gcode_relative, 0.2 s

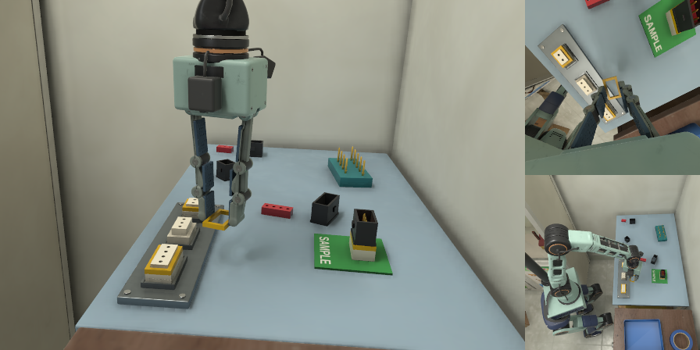R 433 -43 80, 1 0 -100, 77 -63 1, 29. Base. Camera 306 -566 301, 31 90 -32, 95 -31 4

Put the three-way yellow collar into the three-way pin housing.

G91 G1 X-23.0 Y27.5 Z-2.8 A-0.2 B0.2 C9.0 S0.0
